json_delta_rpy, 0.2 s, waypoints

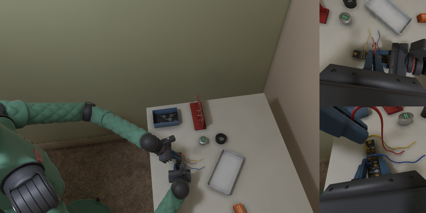R 664 -322 16, 54 63 -56, 76 -65 1, 32. L 669 -309 100, 47 -40 -79, -64 -76 0, 4. Camera 243 -839 1426, 34 50 -79, 75 -65 -9

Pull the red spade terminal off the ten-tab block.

{"right": {"position": {"x": -0.2, "y": -0.4, "z": -2.5}, "rotation": {"roll": -0.4, "pitch": 0.7, "yaw": 0.3}, "grip": 0.42}, "left": {"position": {"x": 0.5, "y": -0.4, "z": -1.0}, "rotation": {"roll": -0.2, "pitch": -0.1, "yaw": 0.0}, "grip": 0.00}}
